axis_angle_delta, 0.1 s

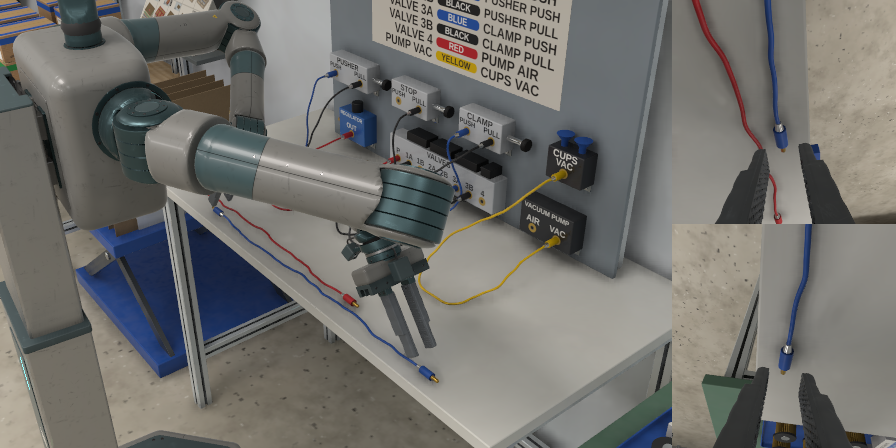R 417 -478 57, 6 -57 -82, 100 10 0, 30. L 347 216 59, -7 57 -82, -99 -11 1, 30. Base. Camera -260 -1380 979, 43 75 -51, 86 -51 -3

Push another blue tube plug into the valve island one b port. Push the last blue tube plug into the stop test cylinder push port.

right position: 0.0 0.2 0.1
left position: 0.1 0.3 0.0
base: 0.0 0.0 0.0
